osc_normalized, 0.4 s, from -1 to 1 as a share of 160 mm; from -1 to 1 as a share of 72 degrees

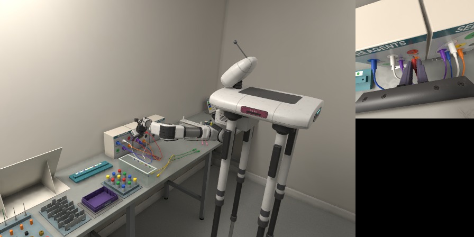R 878 146 132, 64 -1 -77, -2 -100 0, 12. Base. Camera -394 1360 966, 54 -76 -35, -80 -60 6

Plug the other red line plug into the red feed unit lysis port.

[0.026, 0.000, 0.003, 0.000, 0.000, 0.000, 1.00, 0.000, 0.000, 0.000]
